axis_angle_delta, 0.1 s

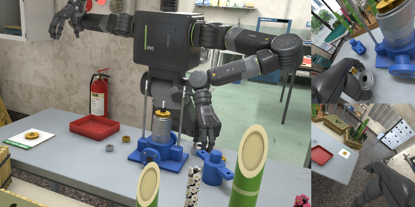R 291 -339 323, 0 0 -100, 100 0 0, 96, tips 15 -12 123, 21 106 124, 4 106 125, -13 107 122, -28 104 102. L 342 341 32, 0 0 -100, -71 -70 0, 66, tips 15 -6 124, 24 -87 126, 6 -87 125, -10 -39 63, -21 -39 58. Base. Camera 1181 615 455, -83 -46 -31, -50 86 7

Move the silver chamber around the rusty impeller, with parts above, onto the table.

right position: 0.0 0.0 0.0; rotation: 0.60 0.80 -0.05 0.1
left position: 0.0 0.0 4.6; rotation: 0.38 0.88 -0.28 0.1; gripper: 6.6; thumb: 0.0 0.0 0.0; index: 0.0 0.0 0.0; middle: 0.0 0.0 0.0; ring: 0.0 0.0 0.2; little: 0.0 0.0 0.1
base: 0.0 0.0 0.0
